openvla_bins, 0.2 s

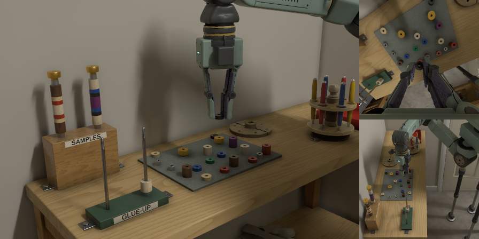R 82 -21 851, 2 95 30, 98 -8 17, 18. Camera 374, -2 -95 -30

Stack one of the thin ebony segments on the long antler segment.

103 126 102 129 130 128 1
